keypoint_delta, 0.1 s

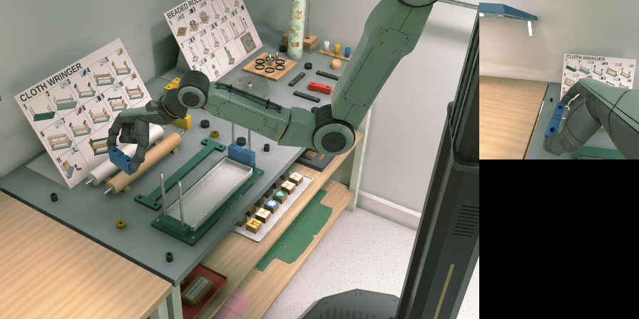R -291 896 1160, -37 86 -36, -71 0 71, 52, tips 20 7 149, 19 103 150, 8 54 76, -13 52 67. Base. Camera 1119, 0 62 79, 100 0 0

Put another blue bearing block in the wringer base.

R543487487497500507514500481t501517499i501484499m500499500r500500500 B500500500
